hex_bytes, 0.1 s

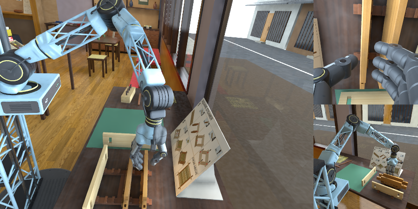R 7 534 566, -7 100 0, -100 -7 -3, 27, tips 0 -27 176, 30 24 178, 0 24 178, -30 24 178. Camera 663, 4 45 89, 100 -9 0

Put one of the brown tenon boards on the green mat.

7FA7F88A7800800800D27800800800800800800800800800800800800
